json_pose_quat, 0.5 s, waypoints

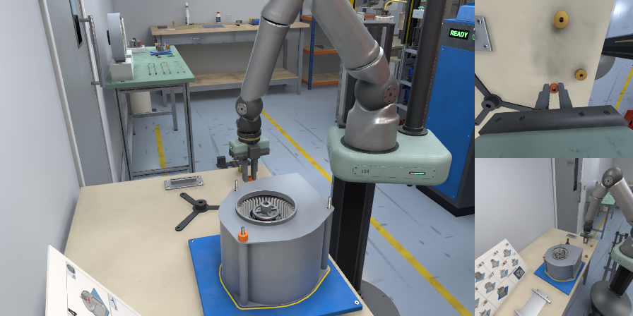R 109 -351 44, 0 0 -100, -49 87 0, 17. Base. Camera 1136 -239 586, -90 -13 -42, -13 99 -2
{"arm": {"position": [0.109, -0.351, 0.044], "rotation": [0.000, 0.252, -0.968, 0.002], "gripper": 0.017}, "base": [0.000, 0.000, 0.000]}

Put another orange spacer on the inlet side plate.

{"arm": {"position": [0.270, -0.350, 0.153], "rotation": [0.001, 0.252, -0.968, 0.001], "gripper": 0.000}}
